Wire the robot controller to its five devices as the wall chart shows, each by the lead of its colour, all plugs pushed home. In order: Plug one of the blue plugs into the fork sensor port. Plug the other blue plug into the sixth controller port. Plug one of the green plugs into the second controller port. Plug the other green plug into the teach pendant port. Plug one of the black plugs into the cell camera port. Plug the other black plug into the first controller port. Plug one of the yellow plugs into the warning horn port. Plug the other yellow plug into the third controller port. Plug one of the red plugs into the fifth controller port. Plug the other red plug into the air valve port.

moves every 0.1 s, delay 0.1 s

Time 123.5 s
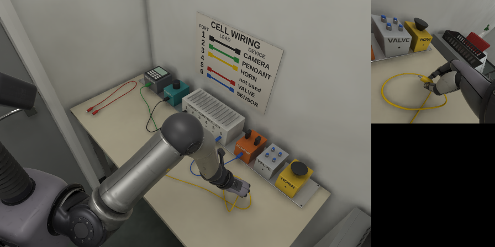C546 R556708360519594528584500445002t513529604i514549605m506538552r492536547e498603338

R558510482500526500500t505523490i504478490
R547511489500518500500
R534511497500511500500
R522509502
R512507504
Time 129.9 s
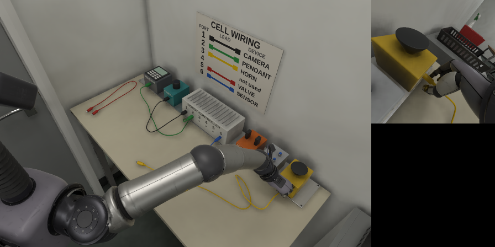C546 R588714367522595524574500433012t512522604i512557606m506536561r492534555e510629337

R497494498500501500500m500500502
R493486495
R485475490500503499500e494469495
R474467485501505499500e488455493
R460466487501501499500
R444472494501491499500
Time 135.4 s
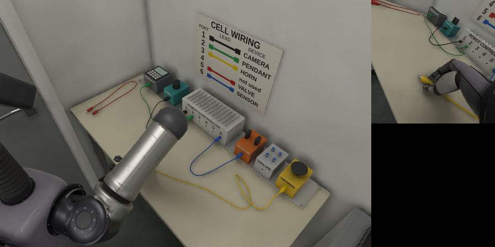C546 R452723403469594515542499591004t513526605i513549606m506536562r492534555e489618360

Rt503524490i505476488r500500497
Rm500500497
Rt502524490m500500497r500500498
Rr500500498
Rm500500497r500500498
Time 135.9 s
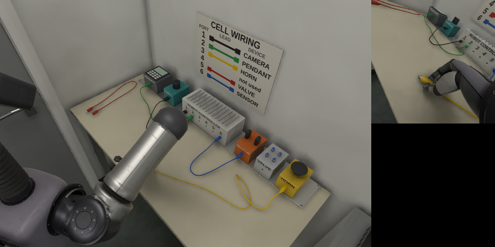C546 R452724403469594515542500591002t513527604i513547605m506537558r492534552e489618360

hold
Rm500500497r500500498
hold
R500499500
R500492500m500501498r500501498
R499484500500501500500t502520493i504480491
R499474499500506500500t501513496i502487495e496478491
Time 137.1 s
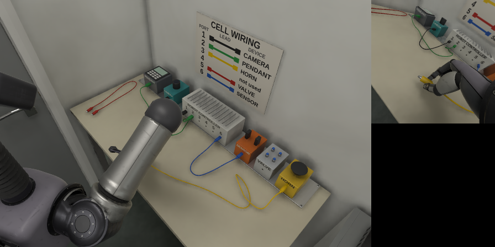C546 R452712403473594522564500577004t512526604i514548606m506538553r492535547e482607359

R497493498499533499500t502516495i502486494
R497495498500533499500t502518494i503483493
R497496498500534499500t503520492i504481491
R497497498500534500500t503522491i504479490
R497497498500534500500t503519493i502481491
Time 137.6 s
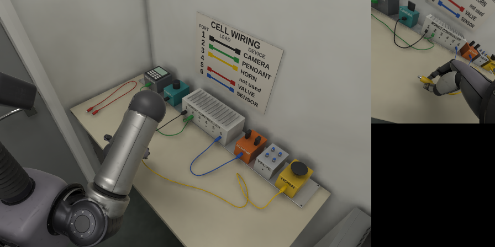C546 R452709403487594532593500537003t512527604i514548606m506538553r492536547e473607364

R497498498499534500500t503521492i504479490
R497498499499533500500t503519493i503481492
R497499499499533500500t503517494i502483493
R497499500500533500500t503519493i502481492
R497499500500533500500t503517494i502483493
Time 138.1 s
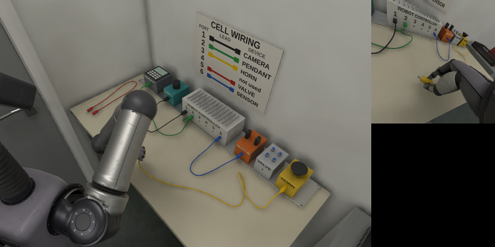C546 R452708403505594534599500484003t512527604i514548606m506538553r492536547e468612369

R497499500500527500500t503511497i501489496
R498500500500520499500t503512496i500487495
R499500499500511499500t503511497i499488496
Ri501489496
R499499500500501500500
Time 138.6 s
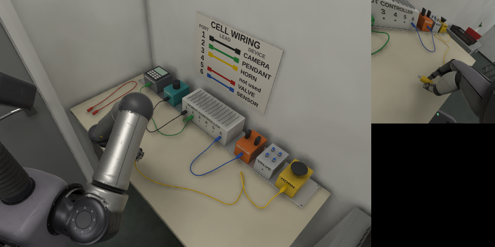C546 R452708403515594531590500457003t513527604i513548606m506538553r492536547e466615371

hold
hold
hold
B504500500
B516501500
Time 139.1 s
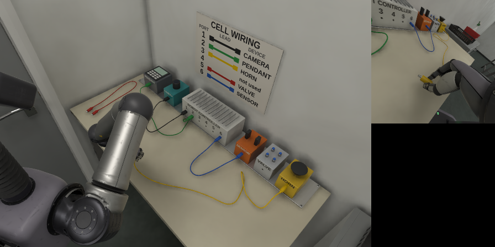C546 R451708403515594531590500457003t514527605i514548606m506538553r492536547e466615371

B532501499
B546501499
B554502499
B555502499
R499499499 B549502499
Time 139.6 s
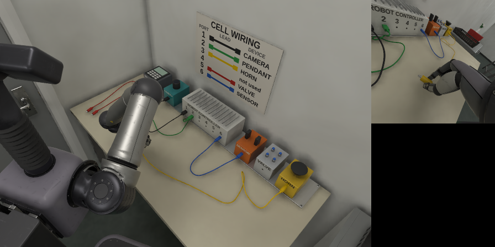C546 R459708425515594531590500457003t514527605i514548606m506538553r492536547e473615393

B537501500
B521501500
hold
hold
hold
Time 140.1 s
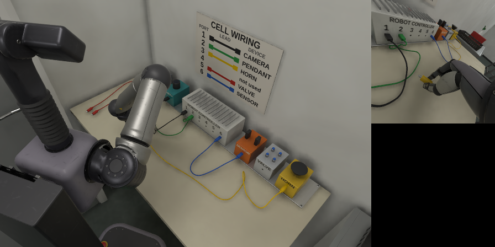C546 R462708434515594531590500457003t514527605i514548606m506538553r492536547e477615403

hold
hold
hold
hold
hold
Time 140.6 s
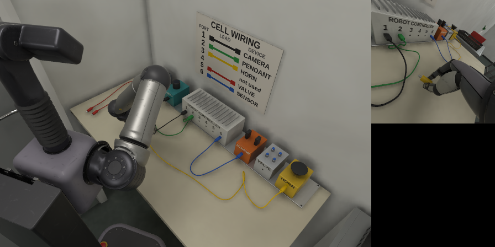C546 R462708435515594531590500457003t514527605i514548606m506538553r492536547e476615403

R507497501
R516495503500502500500
R530494504500507500500
R543495504500514500500
R557499505500521500500
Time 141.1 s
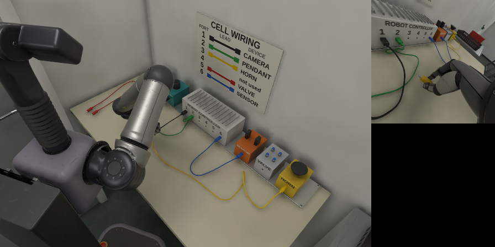C546 R470707436517594530587500451003t514527605i514548606m506538553r492536547e482614401

R565503507500526500500
R563509510500524499500
R555514513500519499500t501513496i502487495
R540516514500512499500t501515495i503485494
R527515513t501518494i503483493
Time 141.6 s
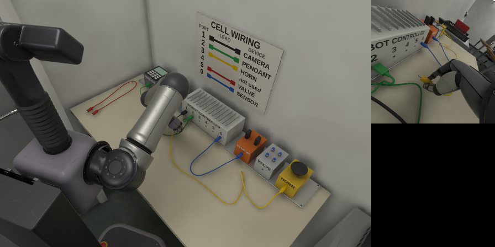C546 R497711441525594522567500426003t514527604i516548606m506538553r492536547e491621398

R516511510t502520492i503481491
R508507507t502517493i500483492
R503503503t503511497i498489496
Ri502489496
hold
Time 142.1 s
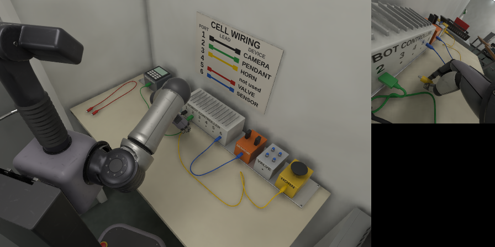C546 R500714443526594522567500425003t513527604i513548606m506538553r492536547e492624399

hold
hold
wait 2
R504498504
R509498508501501500500
R514498513501502500500
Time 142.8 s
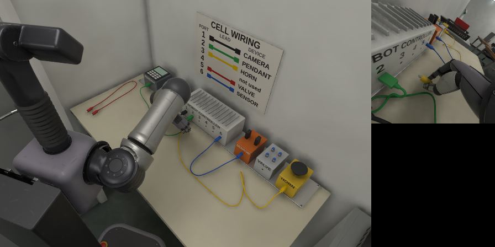C546 R501714444526594523567500425003t513527605i513548606m506538553r492536547e492625399

R516499514
R515499514500502500500
R512499511
R508498509
R506499506
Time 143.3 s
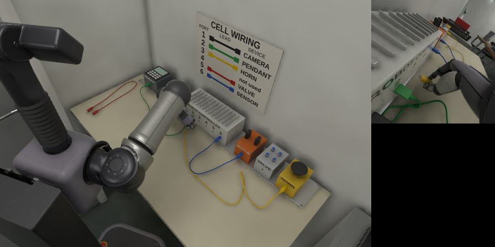C546 R507714450526594522565500424003t513527605i513548606m506538553r492536547e492628400

R504499504
R503499503
R503499503
R503499504
R504499504
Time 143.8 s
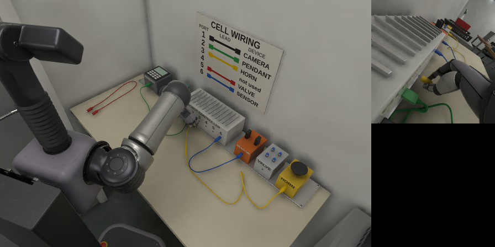C546 R509714451526594522565500424003t513527605i513548606m506538553r492536547e492629401

R504499504
hold
Rt503514495i503486495
Rt504516494i503484493
Rt504518493i503481492
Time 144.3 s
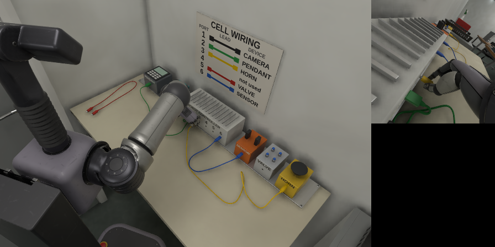C546 R510714452526594522565500424003t512528604i514549606m506538553r492536547e492630401

Rt504519492i503478490
Rt504522491i504476489
R501499502t505527487i506471484
R502499503t506528486
R503499505i506470483
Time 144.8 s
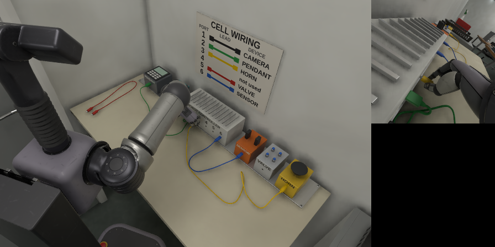C546 R510714452526594522565500424002t512529604i513548606m506538553r492536547e491630401

R504500506
R504500507
R505499508
R505499508
R505500508
